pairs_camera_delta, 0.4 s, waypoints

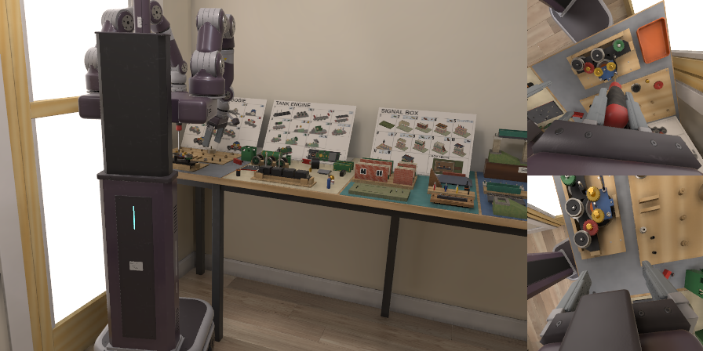R -224 -148 2045, -31 88 35, 38 -22 90, 94. L -376 -253 2092, -3 97 25, -57 -22 79, 30. Base. Camera 507, 3 -97 -26

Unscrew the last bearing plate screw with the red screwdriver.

R: position x=+0 y=+0 z=+0 | L: position x=-3 y=+3 z=+0 rotation rx=+2.1 ry=-54.0 rz=-13.5 grip=-10 | base forward=+0 left=+0 turn_left=+0.0
